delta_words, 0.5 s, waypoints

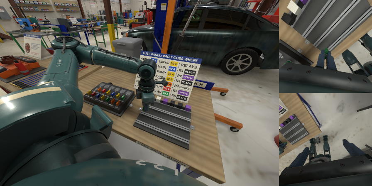R 395 45 44, 0 100 0, 73 0 -68, 110. L 31 365 319, 0 100 0, 10 0 -100, 8. Base. Head 43 40. Camera 485, 0 64 77, 100 0 0

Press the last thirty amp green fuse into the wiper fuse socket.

R right 0 tipaway 0 L left 170 away 116 ccw 25 tipleft 1 close 8 B500500500 E499500
